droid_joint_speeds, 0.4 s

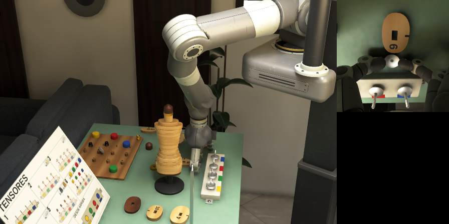R joints -69 88 -33 124 115 51 -20, 338 119 4, 1 -1 -100, 43 -90 1, 23, tips 0 -26 157, 30 118 163, 0 20 159, -30 118 162. Torso joints 971. Base. Camera -520 1336 981, 56 -69 -45, -78 -63 -1

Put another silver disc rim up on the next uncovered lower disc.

[0.00, -0.01, -0.01, 0.01, -0.01, 0.00, 0.00, 0.95, 0.000, 0.000, 0.000, 0.000, -0.011, 0.009, 0.000, 0.000, 0.000, 0.000, -0.010, 0.006, 0.000, 0.000, 0.000, 0.000]
